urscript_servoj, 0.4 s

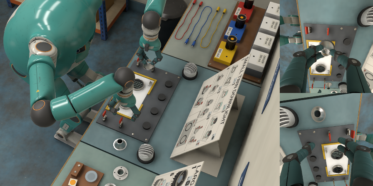R joints 117 86 -62 109 -75 101 57, 491 -273 89, -2 0 -100, -100 6 2, 60, tips 0 -39 146, 12 38 147, -12 38 147. L joints 153 47 -94 97 -60 84 78, 472 1 117, 0 0 -100, 100 1 0, 16, tips 0 17 146, 12 -16 147, -12 -15 147. Torso joints 265. Base. Camera 878 -997 1347, -24 54 -81, 90 43 2
servoj([2.0486, 1.4967, -1.0825, 1.9056, -1.3039, 1.7674, 0.9894]) # right
rq_move(133) # right
set_thumb([0.000, -0.039, 0.146]) # right
set_index([0.012, 0.038, 0.147]) # right
set_middle([-0.012, 0.038, 0.147]) # right
servoj([2.6669, 0.8262, -1.6434, 1.6959, -1.0557, 1.4604, 1.3632]) # left
rq_move(223) # left
set_thumb([0.000, 0.017, 0.146]) # left
set_index([0.012, -0.016, 0.147]) # left
set_middle([-0.012, -0.015, 0.147]) # left
set_torso([0.265])
set_base([0.000, 0.000, 0.0000])

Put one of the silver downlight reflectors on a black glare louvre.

servoj([1.9284, 1.6248, -1.0874, 1.8078, -1.3534, 1.6992, 0.6873]) # right
rq_move(131) # right
set_index([0.012, 0.039, 0.147]) # right
servoj([2.6309, 0.6509, -1.6554, 1.6760, -1.0972, 1.3589, 1.4910]) # left
rq_move(254) # left
set_thumb([0.000, 0.011, 0.144]) # left
set_index([0.012, -0.011, 0.146]) # left
set_middle([-0.012, -0.011, 0.146]) # left
set_base([0.000, 0.000, 0.0001])
